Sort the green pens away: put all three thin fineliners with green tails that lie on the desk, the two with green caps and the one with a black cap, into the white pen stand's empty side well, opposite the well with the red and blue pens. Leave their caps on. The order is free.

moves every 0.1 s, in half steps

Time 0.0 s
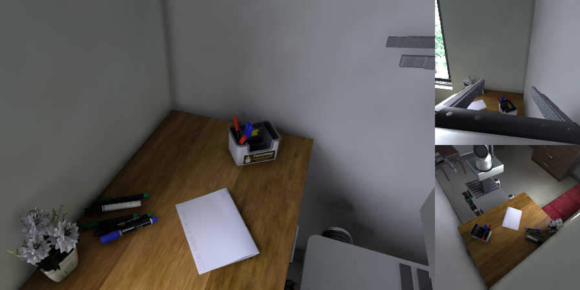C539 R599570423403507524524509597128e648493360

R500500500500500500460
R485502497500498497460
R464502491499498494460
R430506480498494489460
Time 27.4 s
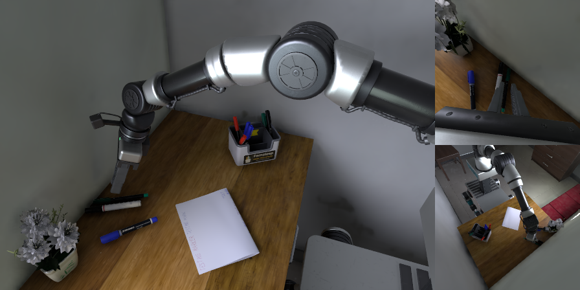C539 R434652397462592493482500598019e533550367

R492522501
R487538500
R484546498
R484546498
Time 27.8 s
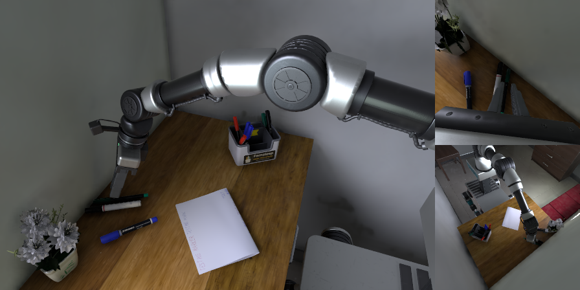C539 R432657397462592493482500598019e532555367

R487538498
R491528498
R493520500
hold
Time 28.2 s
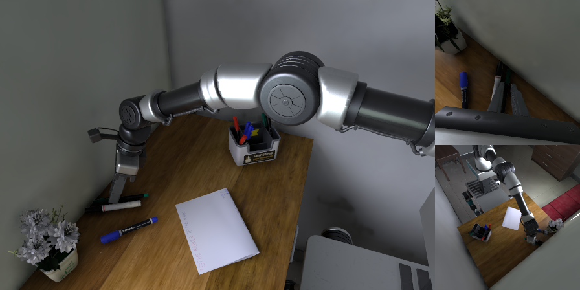C539 R431662397462592493482500598019e531562367

hold
hold
R500502500
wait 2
R500500500500500500481
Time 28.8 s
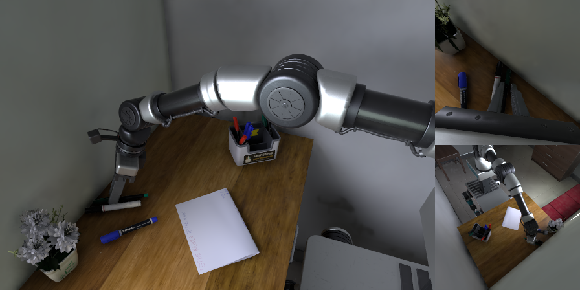C539 R430663397462592493482500598019e531563367

hold
hold
hold
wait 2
R503478502
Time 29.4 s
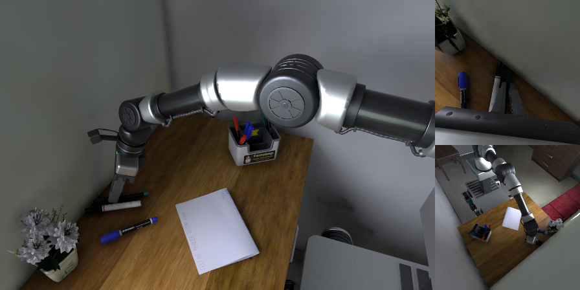C539 R430663397462592493482500598009e531563367

R508454506499502504500
R519416514497508515500
R532390524497512525500
R551376535495518534500
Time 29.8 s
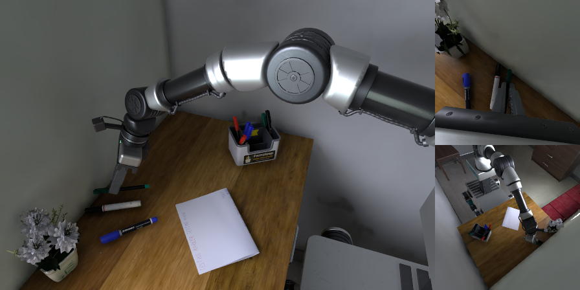C539 R432653399456590493485500599009e534549369

R567372544495522536500
R582380551497524538500
R591388555497526538500
R600398559500528537500
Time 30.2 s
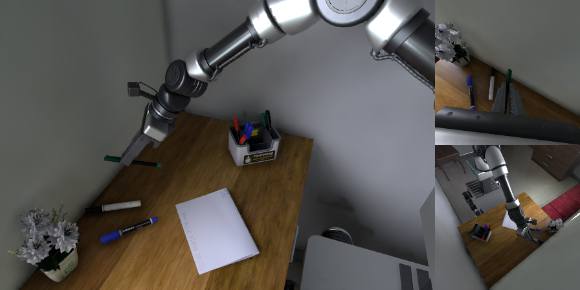C539 R443634406438578499498500600009e553526380

R608406565501530536500
R614414567502534534500
R619420571503536532500e702504604
R623426573506538532500e698522589
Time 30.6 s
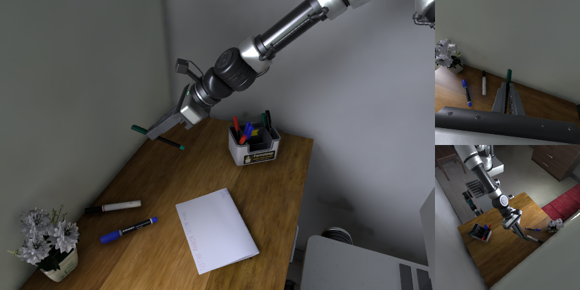C539 R461621416426566512516500599009e582519397

R625430577508540533500e688534572
R629440578509544532500e674542554
R631446579510546530500
R632458577511548526500
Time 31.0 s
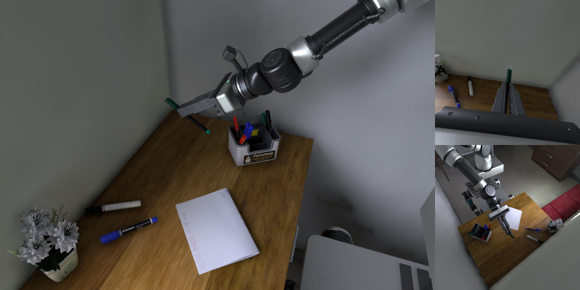C539 R480611428421553532537500593009e609524407

R631468575512548524500
R631478572512550521500
R630486569513550520500
R628494565513552517500
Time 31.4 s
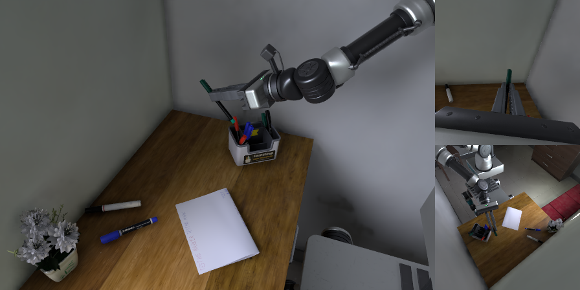C539 R498607438426542552557500582009e627530408

R625502563512552514500
R622510558513554512500
R618520555513554510500
R612530550512554507500
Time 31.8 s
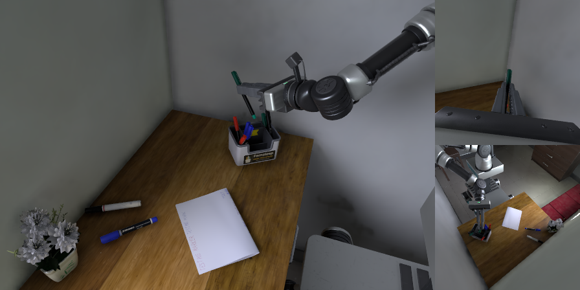C539 R518607448440533573577500563009e633537410

R606540546511554506500
R591550538509552504500
R576556529510548503500
R555554520509538502500
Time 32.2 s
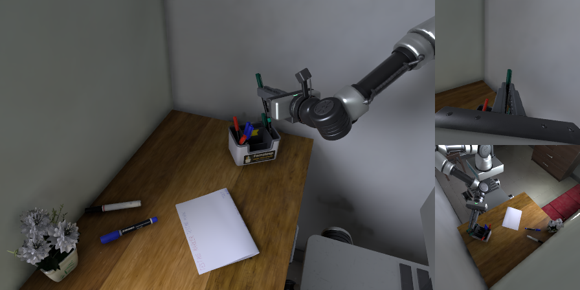C539 R535614455465526590593500537009e630548414

R538548513504528501500
R522534507
hold
R504508501500504500500
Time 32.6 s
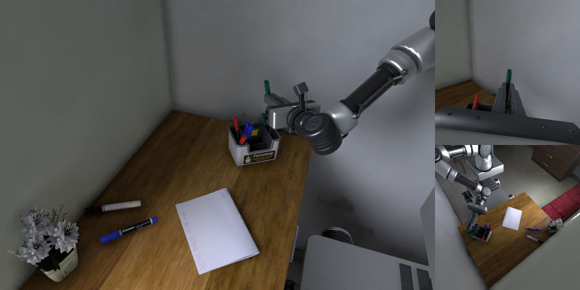C539 R540620457475524594597500525009e626555416

hold
hold
hold
R500508500
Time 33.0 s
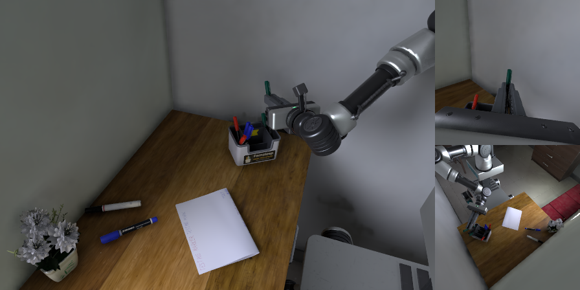C539 R540621457476524594597500524009e625556416

R498516499
R500532497500502503500
R500548493
R503562485
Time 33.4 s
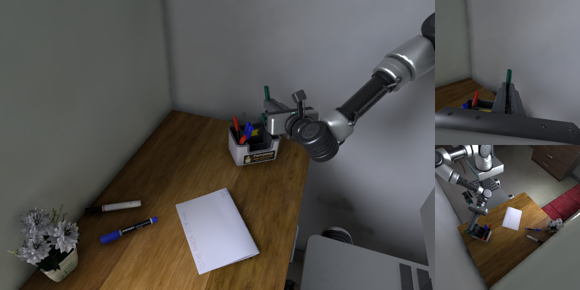C539 R540626456477523594597501524009e624559417

R504572481
R504570478
R504560481
R505546484
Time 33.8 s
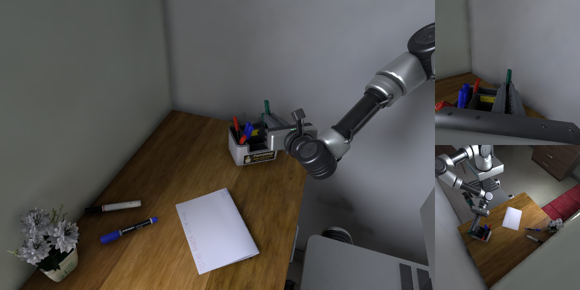C539 R541636453477523595597501523009e621568418

R503530490
R502518494
hold
hold
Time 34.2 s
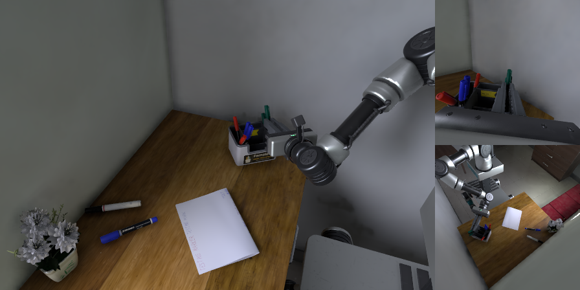C539 R541639452477523594597501523009e620570418

hold
R500500500500500500521
hold
R500500500
hold
R501498498
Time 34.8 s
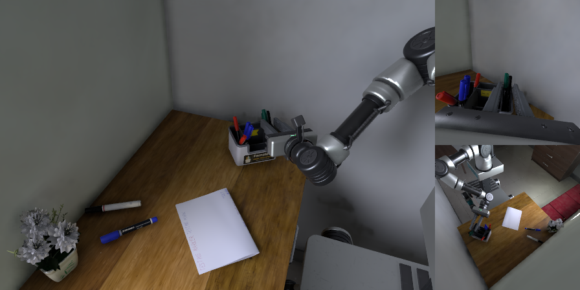C539 R541639452477523594597501523030e620571418

R502486494
R502468487
R506444475
R509424462
